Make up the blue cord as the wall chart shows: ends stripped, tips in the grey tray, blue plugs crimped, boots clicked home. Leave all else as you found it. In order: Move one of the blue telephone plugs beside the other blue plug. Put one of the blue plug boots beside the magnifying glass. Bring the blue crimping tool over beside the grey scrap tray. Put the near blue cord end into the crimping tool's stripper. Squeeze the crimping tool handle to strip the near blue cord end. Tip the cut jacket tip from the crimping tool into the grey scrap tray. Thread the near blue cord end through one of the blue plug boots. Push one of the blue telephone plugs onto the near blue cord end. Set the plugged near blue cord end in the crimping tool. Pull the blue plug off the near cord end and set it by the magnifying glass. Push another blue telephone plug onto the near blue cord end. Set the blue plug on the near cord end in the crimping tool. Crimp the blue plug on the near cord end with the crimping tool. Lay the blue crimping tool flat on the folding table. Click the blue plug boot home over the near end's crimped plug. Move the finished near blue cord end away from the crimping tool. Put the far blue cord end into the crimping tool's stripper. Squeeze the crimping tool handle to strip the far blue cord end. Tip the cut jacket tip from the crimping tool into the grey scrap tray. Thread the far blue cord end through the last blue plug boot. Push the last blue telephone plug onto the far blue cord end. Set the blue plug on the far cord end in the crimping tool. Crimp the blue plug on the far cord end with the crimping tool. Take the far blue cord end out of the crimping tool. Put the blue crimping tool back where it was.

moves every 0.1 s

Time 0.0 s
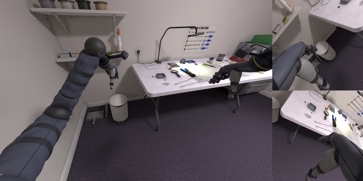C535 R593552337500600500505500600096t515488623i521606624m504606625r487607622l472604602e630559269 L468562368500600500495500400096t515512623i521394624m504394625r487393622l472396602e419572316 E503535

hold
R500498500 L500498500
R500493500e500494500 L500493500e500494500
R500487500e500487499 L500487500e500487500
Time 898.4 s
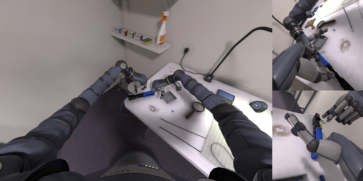C550 R535638367481598501402481502000t618539542i519540566m505540562r491540557l485532564e597590298 L512621363517598499402517508021t540495623i521460615m506459564r490463559l479462554e430595310 E502550

Ri500501500m500505502 Lt510500497i498506494
Rm500502502 Lt509500497i498504495
Rm500499501 Lt509500497i500503496
Rm500497500 Lt509500498i500503496
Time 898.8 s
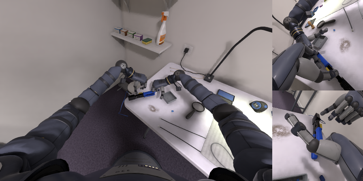C550 R535638367481598501402481502000t618539542i519541566m505542564r491540557l485532564e597590298 L512621363517598499402517508018t553495619i519466609m506459564r490463559l479462554e430595310 E502550

Ri500500501 Lt507500498i500503496
Rm500497500 Lt506499498i500502496
Rm500497499 L501502501t505500497i500502496
Rm500497499 L502503501t505501498i500501496
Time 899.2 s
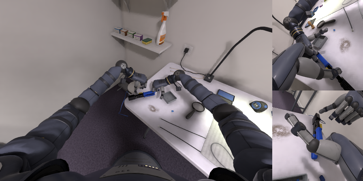C550 R535638367481598501402481502000t618539542i519540566m505539564r491540557l485532564e597590298 L512621363518598499402518508016t561495616i519469603m506459564r490463559l479462554e430595310 E502550

L503504501t504499498i500501496
Rm500501500 L503504502t504498498i500501496
Rm500503500 L502505502t505498498i500501496
Rm500505501 L502504501i500501496
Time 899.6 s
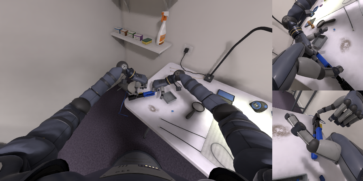C550 R535638367481598501402481502000t618539542i519541566m505540563r491540557l485532564e597590298 L513623363517598499402517508014t567493614i519470598m506459564r490463559l479462554e431596310 E502550

Rm500505502 L502504501t504500498i500501496
L503504501t505499498i500501496
Rm500499500 L503504501t505499497i500500496
Rm500497499 L502504502t504499497i500500496
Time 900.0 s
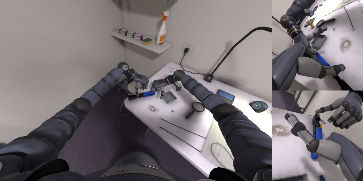C550 R535638367481598501402481502000t618539542i519540566m505543564r491540557l485532564e597590298 L514624363517598499402517508012t573492611i519471592m506459564r490463559l479462554e432596310 E502550

Rm500496499 L502504502t504499497i500500496
Rm500495498 L502504501t504500498i500500496
Rm500495499 L503504501t504500498i500500496
L503504502t504499497i500499496
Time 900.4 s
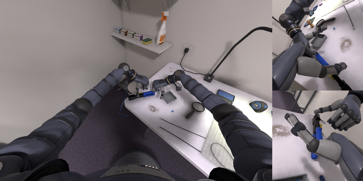C550 R535638367481598501402481502000t618539542i519540566m505537563r491540557l485532564e597590298 L515626363517598499402517508012t578492608i519471587m506459564r490463559l479462554e433596310 E502550

Rm500499500 L502504502t504499497i500499496
Rm500504500 L502504502t504499497i500499496
Rm500505502 L502504501t504499498i500499496
Rm500506502 L503504501t504499497i500499496
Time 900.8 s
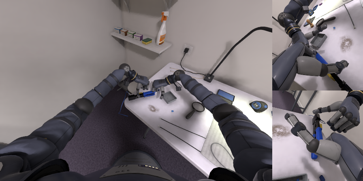C550 R535638367481598501402481502000t618539542i519540566m505541564r491540557l485532564e597590298 L516627364517598499402517508011t583490604i519469581m506459564r490463559l479462554e434597310 E502550

Rm500505502 L502503501t506498495i500499496
Lt507497493i500499496
Rm500499500 Lt508497493i500499496
Rm500496499 Lt507497493i500498497
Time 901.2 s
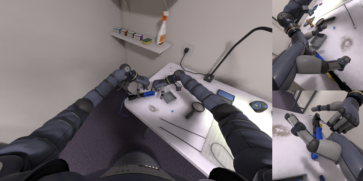C550 R535638367481598501402481502000t618539542i519540566m505544565r491540557l485532564e597590298 L516628364517598499402517508009t592487596i519468576m506459564r490463559l479462554e435597310 E502550

Rm500495498 L500501501t507497493i500498497
Rm500494497 L501505501t507496493i501498497
Rm500494497 L502509502t506496492i500498496
Rm500496498 L503512502t506497492i500498497
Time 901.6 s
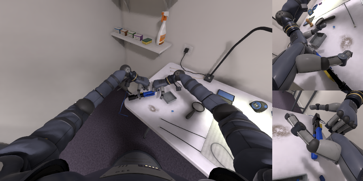C550 R535638367481598501402481502000t618539542i519540566m505536562r491540557l485532564e597590298 L517630364518598499402518508005t601482586i519465571m506459564r490463559l479462554e436597310 E502550

Rm500501500 L503512501t506497492i500498497
Rm500505502 L502512501t506497492i501498497
Rm500506502 L501511502t506497491i501498497
Rm500506502 L501509501t505497490i500498497
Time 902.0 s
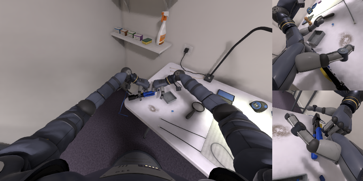C550 R535638367481598501402481502000t618539542i519540566m505541563r491540557l485532564e597590298 L518635364518598499402518508003t609478575i520462567m506459564r490463559l479462554e437598309 E502550

Rm500505503 L500509501t505498490i500498497
Rm500500501 L500508501t504497491i500497498
Rm500497500 L500507501t504495490i500497498
Rm500494498 L500506501t503491489
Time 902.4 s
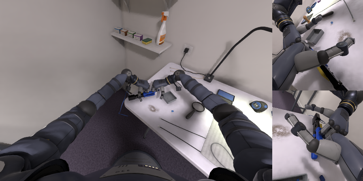C550 R535638367481598501402481502000t618539542i519540566m505542565r491540557l485532564e597590298 L518638364518598499402518508000t614473562i520458564m506459564r490463559l479462554e438599308 E502550

Rm500494497 L500506501t503492488
Rm500495497 L500506500t503494489m500501499
L500506500t502496492i501500499
Rm500501500 L500508501
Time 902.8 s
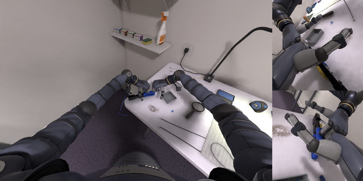C550 R536638367481598501402481502000t618539542i519540566m505536562r491540557l485532564e597590298 L518638364518598499402518508000t618465549i521458563m506460563r490463559l479462555e438600308 E502550

Rm500505501 L499509501i501500500m499501499
Rm500506502 Li501500500m499500500
Rm500506502 Li501500501m499499501
Rm500504503 Lm500498502
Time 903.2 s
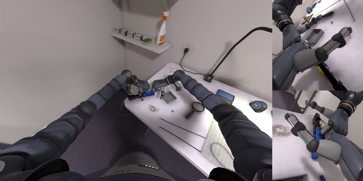C550 R536638367481598501402481502000t618539542i519540566m505544564r491540557l485532564e597590298 L518638365519598499402519508000t618464548i522458563m505460563r490463559l479462555e438600308 E502550

Rm500500502 L499509501i499500502
Rm500497500 Lm501498502
Rm500494498 Li498500502m501499502
Rm500494498 Li499500501
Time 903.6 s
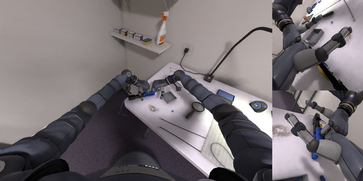C550 R536638367481598501402481502000t618539542i519540565m505540564r491540557l485532564e597590298 L518638365519598499402519508000t618464548i520458564m506458565r490463559l479462555e438600309 E502550

R500509500m500494497 L499510500m500501500
R500511500 L499512500m500502498
R500512501m500500498 L499513500m499503497
R500513501m500504500 L499515501m498503496
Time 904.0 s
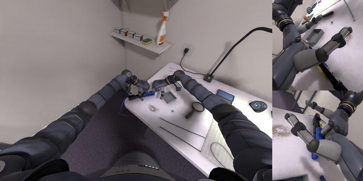C550 R536639368481598501402481502000t618539542i519540565m505537562r491540557l485532564e597590298 L518638365519598500402519508000t618464548i520458563m505461563r490463559l479462555e438600309 E502550

R500515501i500500501m500506503 L499516501i500500501m499501498
R500516501m500506502 L498517501m500499501
Rm500505503 L498518500m501498502
Lt500499499
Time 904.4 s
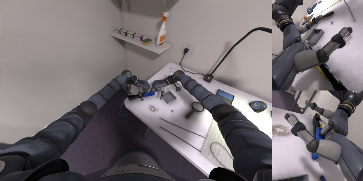C549 R535639368480598501402480502000t618539542i519540565m505544565r491540557l485532564e597590299 L519639365520598500402520508000t618464548i520458563m505461563r490463559l479462555e439600309 E502550

Rm500498501 Lt500499497m501498502
R501516501m500495498 Li500500501m501498502
Ri500501500m500494497 Lt500499498m500498502
Rm501494497 Lt500499498
Rm501495498 Lt500498498m499500500
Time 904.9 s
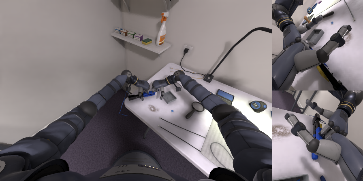C549 R535639368480598501402480502000t618539542i518540565m506538563r491540557l485532564e597590299 L519639365520598500402520508000t618463545i520458563m506458565r490463559l479462555e439600309 E502550

R501517501i500500501m500498500 L498519501t500499498m499501499
R501519501m500502501 L498520501t500499498m498503498
R501520501m499506502 L497522501i500500501m499503497
R501522501 L497523502m499503497
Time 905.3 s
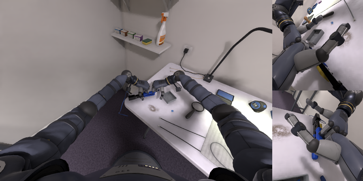C549 R535639368480598502402480502000t618539542i518540565m505540563r491540557l485532564e597591299 L519639366520598500402520508000t618461542i520458563m504461563r490463559l479462555e439600310 E502550

R501523502m499506502 L497525502t500500501m501501498
R501525502m500504502 L496526502m502499500
Rm501501502 L496527502t501500500m502496503
R502525501m501497500 Lt500500499i500500501m501498503
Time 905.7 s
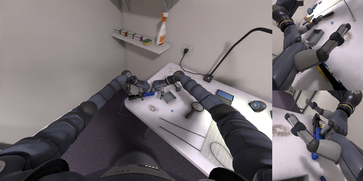C549 R535639369479598502402479502000t618539542i518540565m505544565r491540557l485532564e596591300 L519639366521598500402521508000t618461542i520458563m506460563r490463559l479462555e439600310 E502550

Rm501494498 Lm499499502
Rm500494498
Rm500494497 Lm498500500
Lt500500501
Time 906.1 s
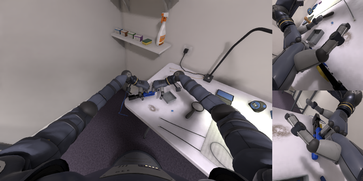C549 R535639369479598502402479502000t618539542i518540565m506537563r491540557l485532564e596591300 L519639366521598500402521508000t618461542i520458563m505460564r490463559l479462555e439600310 E502550

Ri500500501m500499498
R502526501m499503499 Lt501500500m500501500
Rm499505502 Lt500500499m501501499
R502528502m500506502 L496528502m502501499
R503529502m501505503 Lm502500499
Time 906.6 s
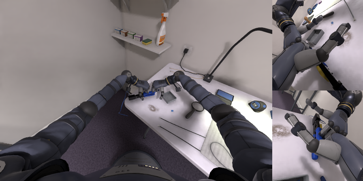C549 R535639369479598502402479502000t618539542i518540565m505542563r491540557l485532564e596591300 L519639366521598500402521508000t618461542i520458562m506461564r490463559l479462555e439600310 E502550

Ri500501500 L496529502m501499500
R503530502m500498500 Lt500500501m500498500
R503531502 L495530502i500500501m499499500
R503532502m500497499 Lt501500500m499500501
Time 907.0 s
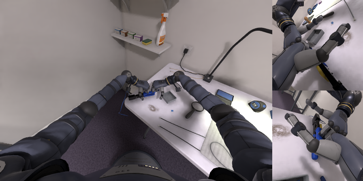C549 R535639369478598502402478502000t618539542i518540564m505542564r491540557l485532564e596591300 L519639367521598500403521508000t618461542i520457562m506459563r490463559l479462555e440600310 E502550

Rm500497499 Lt500500499m498501501
Rm500496499 Lm498501502
Rm500496499
hold
Rm501501500 Lt500501501m500499500
Rm501504500 Lm502499499
Rm501505502 Lm502498498
R503533501m500505502 Lm503498498
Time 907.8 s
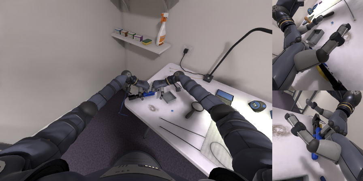C549 R535639370478598502402478502000t618539542i518541564m506541564r491540557l485532564e596591300 L519639367521598500402521507000t618462542i520457563m506459564r490463559l479462555e440600310 E502550

Rm500501501 Lt500499499m501499498
R504534501m499498499 L495531502m500501500
R504535502 Lm499501501
R504535502m499496499 Lt500500501m499501501
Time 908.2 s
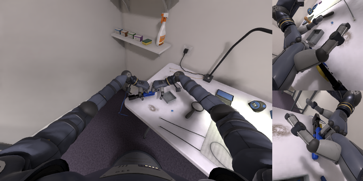C549 R535640370478598502402478502000t618539542i518541565m505541564r491540557l485532564e596591300 L519639367521598500402521508000t618461542i520457562m507459563r490463559l479462555e440600311 E502550

R504535501m500496499
R504535501m500499500 L495530502t501500500m499501501
R504536501m501502500 L495530502t500500499m498501501
Rm501504501 Lm498500502
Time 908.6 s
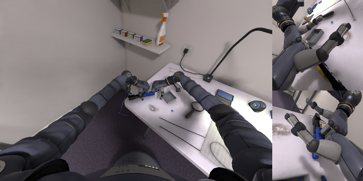C549 R535640370478598502402478502000t618539542i518541565m505539563r491540557l485532564e596592300 L519639367521598500402520508000t618461542i520457562m505460564r490463559l479462555e440600311 E502550

L495530502
Rm500501500 Lt500501501i500500501m500499501
Rm500499500 Lm501499500
Lt500499500m502498499
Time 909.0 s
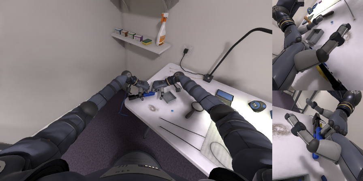C549 R536640370478598502403478502000t618539542i518541565m506541564r491540557l485532564e596592300 L519640367521598500402521507000t618461542i520456562m506459564r490463559l479462555e440600310 E502550

Lt500499499m503498499
Lm502499499
L495530502m501501500
R504535501 Lt500501501m499501500
L495531502
R504536501 Lm498501500
L494532503
R504537501 Lt500499499m498501501
L494533503
R504538501 Li500500501m500500501
hold
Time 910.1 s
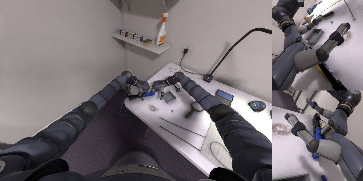C549 R536640370478597502403478502000t618539542i518541565m506541564r491540557l485532564e595592301 L519640367521598500403521508000t618461541i521455562m505460564r490463559l479462555e440601311 E502550

Lm502499500
Lm502498499
Lt500501501
hold
Lm499501500
hold
Lt500499499
L494534503m499501500
R504539501 Lm499501501
hold
R504540501 L494535503t500501501i500501500
Lm500499500
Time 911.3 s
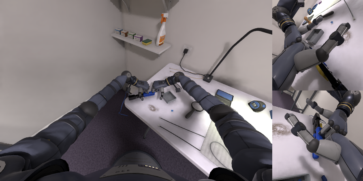C549 R536641370477597502403477502000t618539542i518541565m506541564r491540557l485532564e595592301 L519640367521598500403521508000t618461542i521455562m505460564r490463559l479462555e440601311 E502550

hold
Li500500501m501498499
Lt500499499
Lm501499500
Lm501501500
Lm500501500
Lt500501501
R503538501 L495533503
R503534501 L495530503
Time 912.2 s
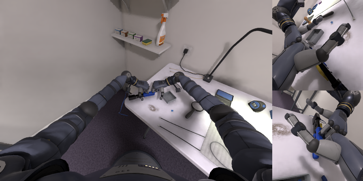C549 R536640370478597502403477502000t618539542i518541565m506541564r491540557l485532564e595592301 L519640367521598500403521508000t618461542i521454562m506459563r490463559l479462555e440601311 E502550

R503531501 L496528503
R503528501m499499500 L496525503t500499499
R503525501 L497522502
R503522501 L497520502
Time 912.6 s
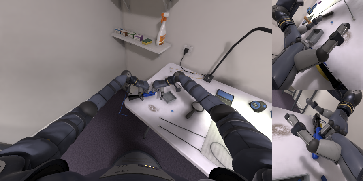C549 R536640369479598501402479502000t618539542i518541565m505540564r491540557l485532564e596591299 L518639366520598500402520508000t618461542i521454562m506459563r490463559l479462555e439600310 E502550

R503519501m501500500 L498517502
R502516500 L499514501t500501501
R502513500 L499511501
R502510501 L500509501
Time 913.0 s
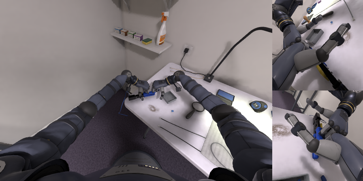C550 R536639367480598501402480502000t618539542i518541565m506540564r491540557l485532564e597591298 L518639365519598499402519508000t618461542i521455562m506459563r490463559l479462555e439600308 E502550

R502509501 L500508501
Lt500499499
Lm499501501
Lm498501502
hold
Lt500501501
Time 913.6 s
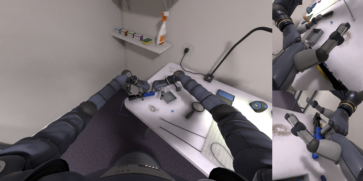C550 R536639367481598501402481502000t618539542i518541565m506540564r491540557l485532564e597591298 L518639364519598499402519508000t618461542i521455562m504461565r490463559l479462555e439600308 E502550

Lm500499500
R501507500 L500506501m501498499
R502504500 L500502501m502498499
R502501500 L500498501t500500499m503498499
R501498500 L499495501t500499499
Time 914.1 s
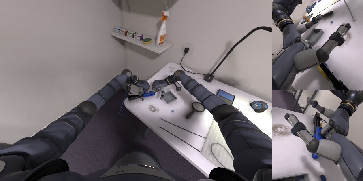C550 R536639366482598500402482502000t618539542i518541565m506540564r491540557l485532564e597590297 L518638364518598499402518508000t618462542i521455563m507458563r490463559l479462555e438600308 E502550

R500495500m499501500e503494502 L498491500m500501500
R500493500 L498489500m498502501
R500493500 L497488499t500501501
R500493500 L496488499
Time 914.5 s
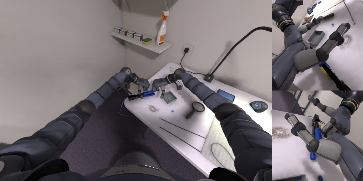C550 R536635366482598500402482502000t618539542i518541565m505541564r491540557l485532564e599588297 L517633363517598499402517508000t618461542i521455563m506460564r490463559l479462555e437599308 E502550

R500494501m501499499 L495487499
R500496500m501499500 L494487499
R500500500 L494488498t500499499
R500504500 L494489498
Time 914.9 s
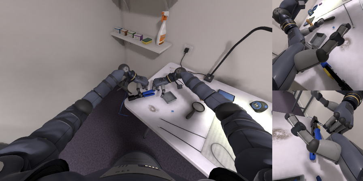C550 R536634366482598500402482502000t618539542i518541565m506540564r491540557l485532564e599588297 L514627363518598499402518508000t618461542i521455563m505460564r490463559l479462555e434598309 E502550

R500508500 L494491498e492496502
R500510500 L495493498
R499510500 L497496499
R500510500m500501500
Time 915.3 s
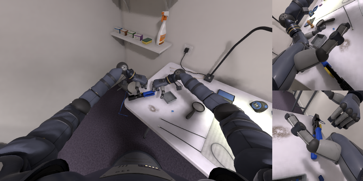C550 R536637367482598500402482502000t618539542i518541565m506540564r491540557l485532564e598589297 L513624362518598499402518508000t618461542i521455563m505460564r490463559l479462555e431596309 E502550

R500510500 Lt500501501
R500509499
R500507499
hold
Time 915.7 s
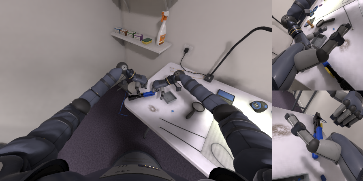C550 R536639367482598501402482502000t618539542i518541564m505541564r491540557l485532564e597590297 L513624363517598499402518508000t618462542i521455563m505460564r490463559l479462555e431596310 E502550

Rm500499500 Lt500499499
hold
hold
R500498500 L494497497505499501500
R500490499 L488493493510497502500
